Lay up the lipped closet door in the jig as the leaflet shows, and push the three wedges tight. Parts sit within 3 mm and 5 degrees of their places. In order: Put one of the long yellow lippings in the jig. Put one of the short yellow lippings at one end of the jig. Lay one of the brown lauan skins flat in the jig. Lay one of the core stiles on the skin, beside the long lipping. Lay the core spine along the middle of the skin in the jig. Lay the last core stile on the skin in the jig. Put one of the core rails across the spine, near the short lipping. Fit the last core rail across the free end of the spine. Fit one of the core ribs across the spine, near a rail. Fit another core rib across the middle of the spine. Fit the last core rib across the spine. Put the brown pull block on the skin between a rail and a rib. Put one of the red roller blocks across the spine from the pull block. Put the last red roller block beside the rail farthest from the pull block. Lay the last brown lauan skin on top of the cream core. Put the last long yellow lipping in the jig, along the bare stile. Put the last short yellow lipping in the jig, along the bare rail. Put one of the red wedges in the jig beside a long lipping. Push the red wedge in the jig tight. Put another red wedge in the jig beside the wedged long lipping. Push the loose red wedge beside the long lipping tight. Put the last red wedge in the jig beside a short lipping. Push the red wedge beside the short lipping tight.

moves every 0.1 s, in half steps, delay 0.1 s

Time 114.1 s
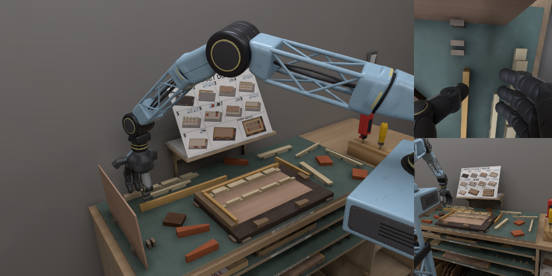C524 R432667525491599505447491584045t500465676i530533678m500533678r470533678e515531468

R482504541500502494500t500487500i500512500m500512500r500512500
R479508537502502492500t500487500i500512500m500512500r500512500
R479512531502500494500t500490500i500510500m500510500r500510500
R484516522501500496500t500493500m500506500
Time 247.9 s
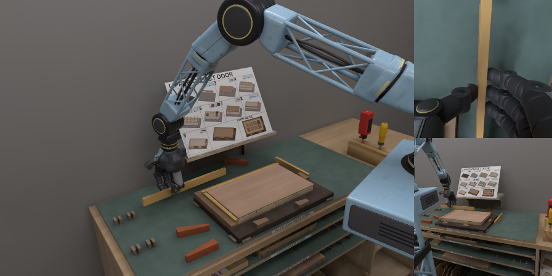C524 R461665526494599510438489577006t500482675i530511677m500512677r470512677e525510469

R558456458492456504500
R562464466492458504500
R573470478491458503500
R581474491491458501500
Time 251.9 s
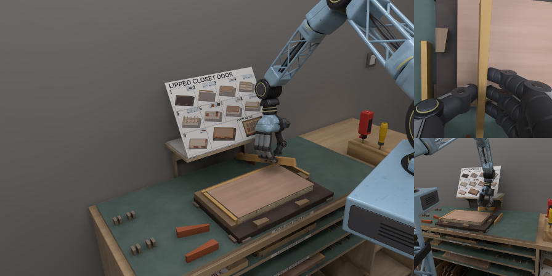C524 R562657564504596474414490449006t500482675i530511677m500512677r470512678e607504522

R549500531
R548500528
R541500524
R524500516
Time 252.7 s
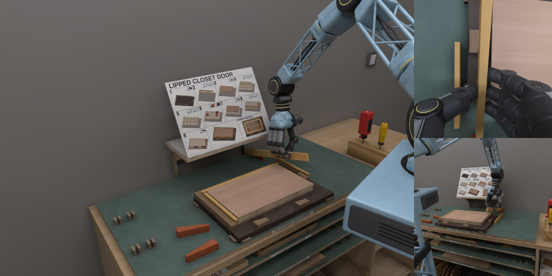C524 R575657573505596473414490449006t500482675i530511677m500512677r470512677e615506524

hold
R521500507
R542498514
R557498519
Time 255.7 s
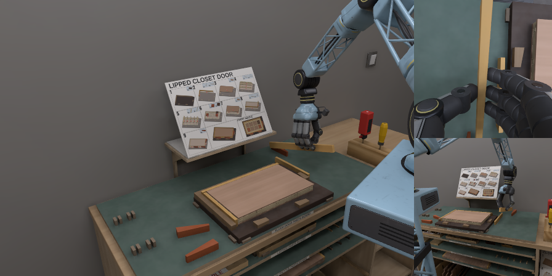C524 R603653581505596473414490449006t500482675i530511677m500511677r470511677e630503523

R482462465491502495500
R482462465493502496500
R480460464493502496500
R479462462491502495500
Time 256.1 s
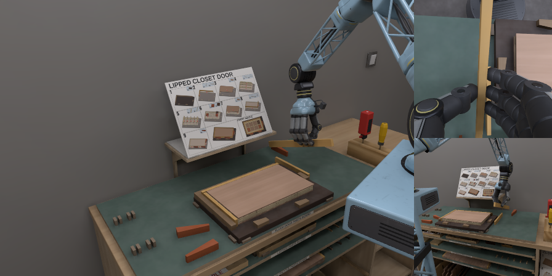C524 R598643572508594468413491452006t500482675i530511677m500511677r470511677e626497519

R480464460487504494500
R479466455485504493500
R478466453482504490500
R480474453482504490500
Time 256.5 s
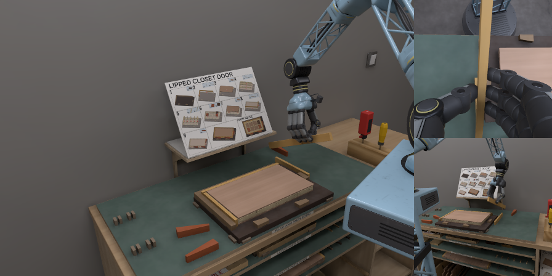C524 R594636563511591461411491455006t500482675i530511677m500511677r470511677e623492516

R481486460482506490500
R488494473487504494500
hold
hold
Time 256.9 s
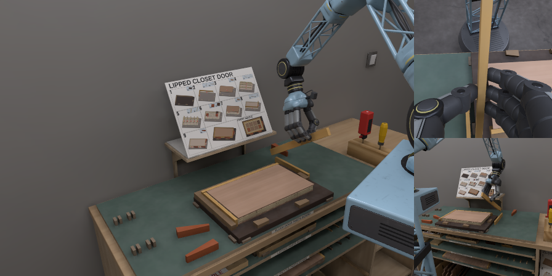C524 R590632555516585450409493458006t500482675i530511677m500511677r470511677e619492516

R500500500498500499500
R500500500
hold
hold
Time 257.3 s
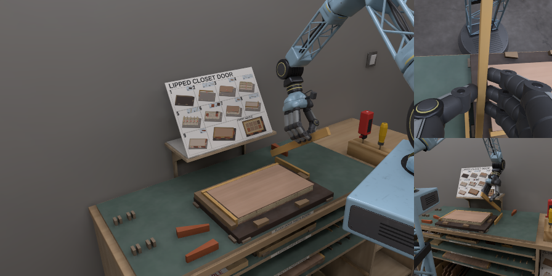C524 R590632554516585449409492458006t500482675i530511677m500511677r470511677e618493516

hold
R503516499
R505530497501502503500
R505538497
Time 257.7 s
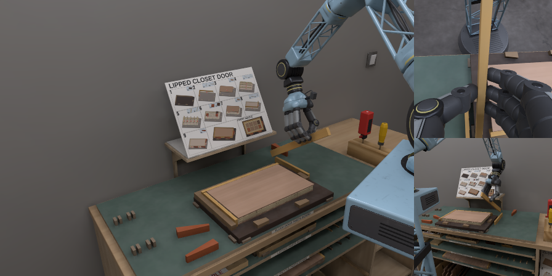C524 R591633554516585449409492458006t500482675i530511677m500511677r470511677e618493517

R504534499500504500500
R499524502500514500500
R496508505502526501500
R497500503501532503500
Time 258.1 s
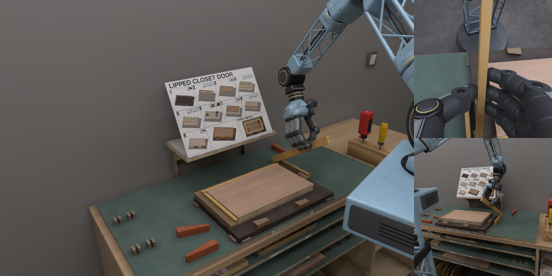C524 R591640554513585448407492463006t500482675i530511677m500511677r470511677e619497519

R495498503501534503500
R494500504500534500500
R494498504500534500500
R496498505499532502500
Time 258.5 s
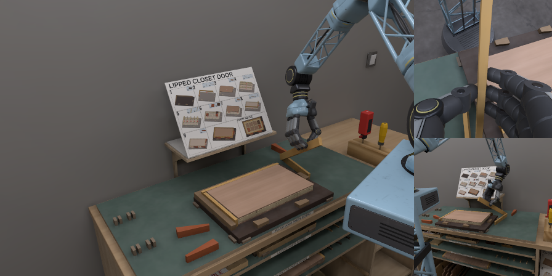C524 R590640555500585447401492487006t500482675i530511677m500511677r470511677e623497519

R497498503499528502500
R497500503502518501500
hold
hold
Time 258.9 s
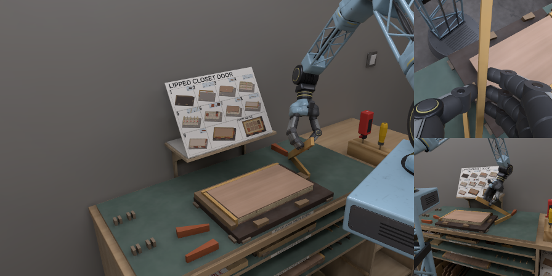C524 R589640556490585448401491505006t500482675i530511677m500511677r470511677e626496519

hold
hold
R500490500e508494502
R500476500e508482502
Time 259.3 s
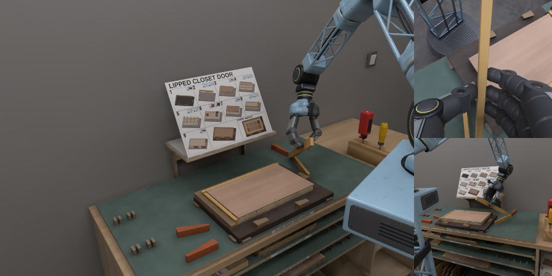C524 R589640556489585449401491506006t500482675i530511677m500511677r470511677e627496519

R500462500e502466501
R499452497500500500500e499456497
R499448497e499452497
R500452500e501454498
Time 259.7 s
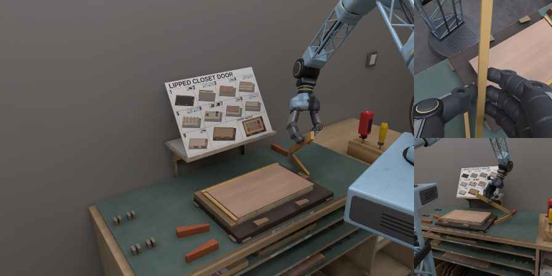C524 R589633556489585449401491506006t500482675i530511677m500511677r470511677e628490518

R500458500e500458500
R500460500e499462502
R500458500e500460500
R500458500e500460500
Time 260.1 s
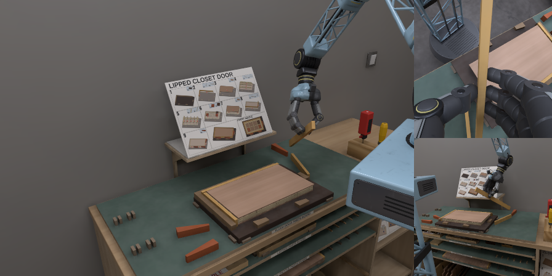C524 R589623556489585449401491506006t500482675i530511677m500511677r470511677e628480518

R500460500e500460500
R500462500e499462502
R500468500e499466504
R500482500e498478506
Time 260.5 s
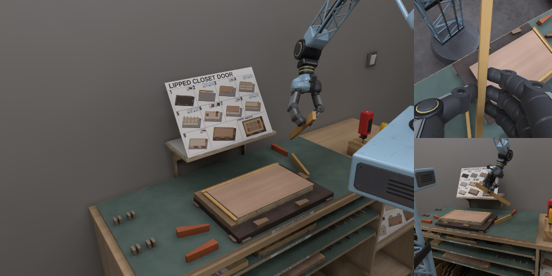C524 R589615556489585449401491506006t500482675i530511677m500511677r470511677e628472518

hold
hold
hold
hold
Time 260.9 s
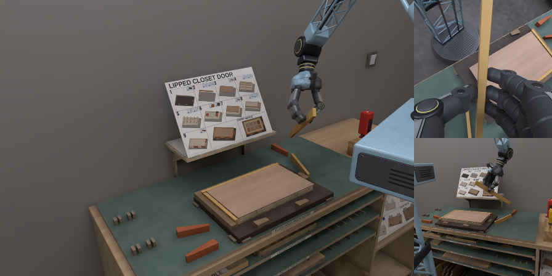C524 R589613556489585448401491506006t500482675i530511677m500511677r470511677e628469519

R497500497502502501500
R486510485505510504500
R473520472511520510500
R462532460517528512500
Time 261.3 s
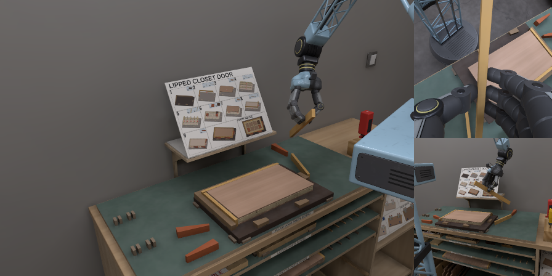C524 R587614555487586450401490509006t500482675i530511677m500511677r470511677e628468518

R457538457518534514500
R451540457520536515500
R450540459523536514500
R447540457523536512500e528494492
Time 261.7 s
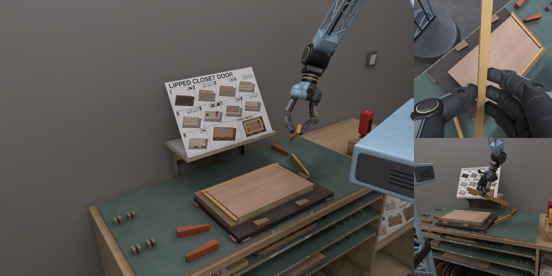C524 R577621546469589466407478529006t500482675i530511677m500511677r470511677e634464515

R445540457524536510500t500519492i500490496r500485492
R444540459524534510500
R448538460525534508500
R452536461523532506500
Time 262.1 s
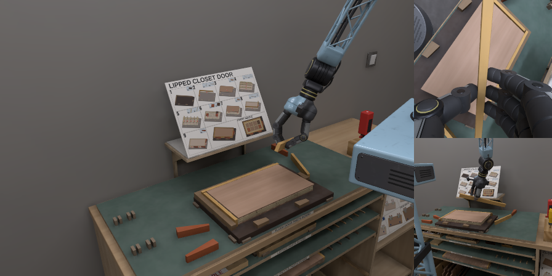C524 R565630538456589491419465546006t500482675i530512677m500511677r470510676e641466515

R452536461522532505500
R450536460522530505500e529584541
R452534461522530503500e488580544
R448534460523530501500e443574546
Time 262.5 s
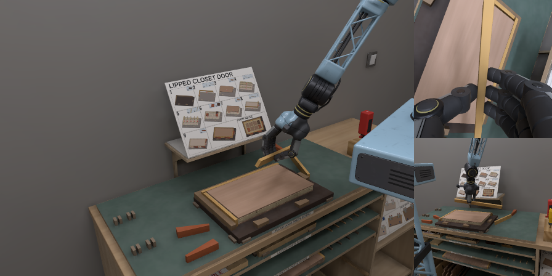C524 R554638531454587516432454557006t500482675i530512678m500511677r470510676e648479522

R447536462523532501500e414578545
R447538462523532499500e399590545
R450538460523530499500
R459540445524528497500r500487494
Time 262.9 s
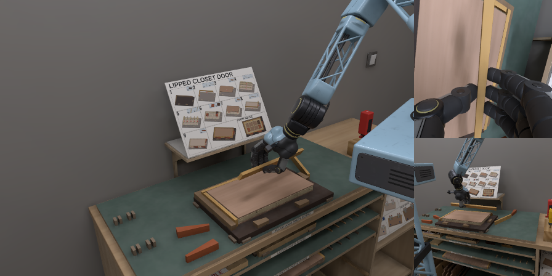C524 R543645524459582539447444563006t500482675i530512678m500511677r470510676e633496532

R473544428522528497500
R496540417516520497500e403618514
R518534413509512497500e434602508
R532528414e451590501
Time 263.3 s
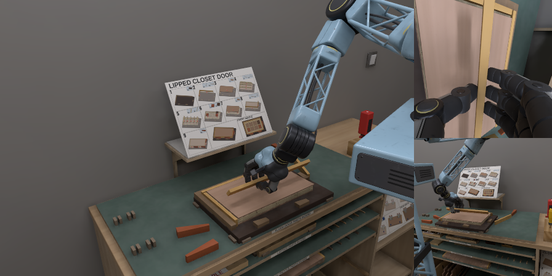C524 R538652513468577555457436564006t500482675i530512678m500511677r470510676e611520537

R536530415e461586498
R530534428503500499500
R524538447
R514526471
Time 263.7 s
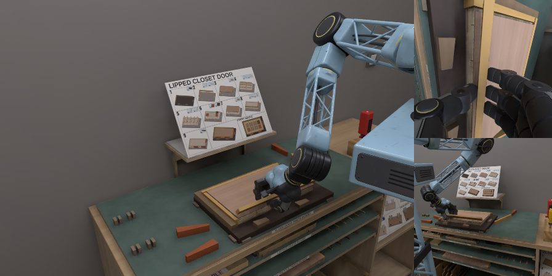C524 R544658495470575558459435563006t500482675i530512678m500511677r470510676e603537537

R506512489
hold
hold
hold
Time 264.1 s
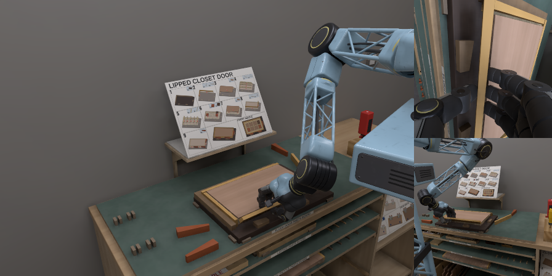C524 R547663490470575559459434563006t500482675i530512678m500511677r470510676e600543537

R494508504494496500500e518494502
R491518508489494501500e528488505
R494520506
R496520501496496501500
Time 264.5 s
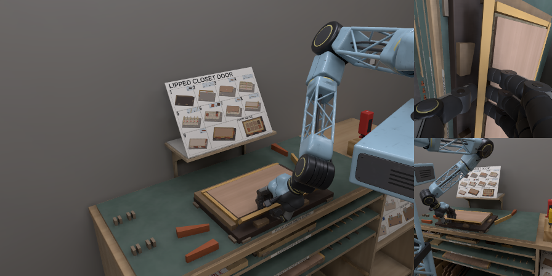C524 R546665491469577555458437565006t500482675i530512678m500511677r470510676e603542537

R494514498
R494508498t500515494i500491496m500492497r500490496
R496502501t500505498i500497499m500497499r500497499
R497496503t500499500i500501500m500501500r500501500
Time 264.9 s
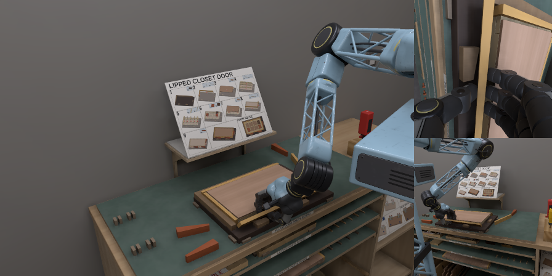C524 R544668490468578554457437565007t500481675i530512678m500511677r470510677e603543537

R496494505
R496494505i500501500m500501500
R496494507t500500499i500501500m500501500r500501500
R496492507t500498500i500503500m500503500r500503500
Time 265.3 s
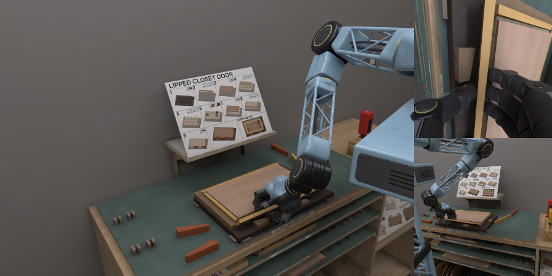C524 R543667491468578554457437565010t500479676i530513678m500513677r470512677e602542537

R494492511t500493499i500511500m500509500r500509500
R491494514t500488500i500515500m500515500r500513501
R491494514t500484499i500519500m500515500r500515501
R492492510t500491500i500511500r500512501
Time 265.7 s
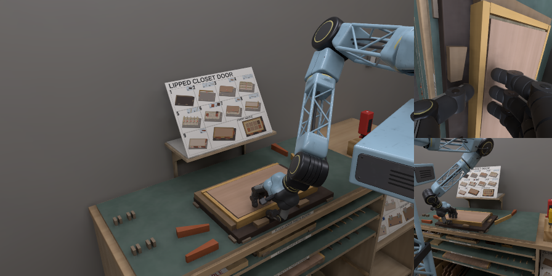C524 R542666494468578554457437565028t500472675i530523677m500522677r470521677e603539537

R496494507t500497501i500505501m500506501
Rt500502501
hold
hold
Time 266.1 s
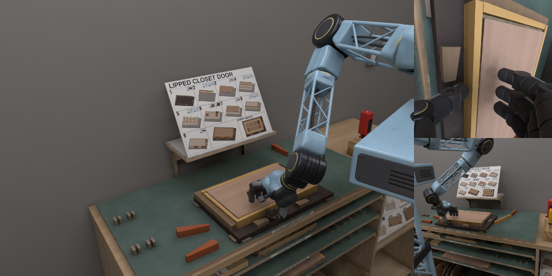C524 R541665495468578554457437565042t500466676i530531678m500531678r470530678e603537538

hold
hold
R501478496498500499500
R503460497494498500500t500502500i500498500m500498500r500499500e530454506
R504464506480492502500t500506500i500495500m500495500r500496500
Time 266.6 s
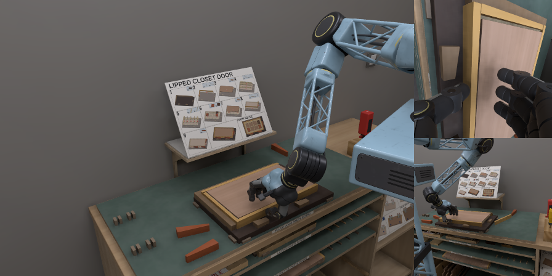C524 R541662494468579553456438565041t500467676i530531678m500531678r470530678e603535538

R505480516470486503500i500495500m500495500
R506488521465484503500t500505500i500495500m500495500r500496500e596410496
R504490520463484503500t500505500i500495500m500495500r500496500e600422491
R504490520461484502500t500501500i500499500m500499500r500501500e583424485
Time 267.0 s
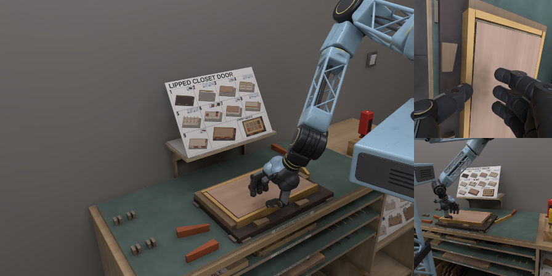C524 R542658497463587533450452572030t500473676i530525678m500525678r470526678e618519538

R503490522461484502500t500508498i500496499m500496499r500497500e554418482
R501492521463484505500t500501500i500499500m500499500e526422479
R499494521463484505500t500506498i500497499m500497499e499428479
R499492521463484503500t500498500i500500501m500500501e473432479
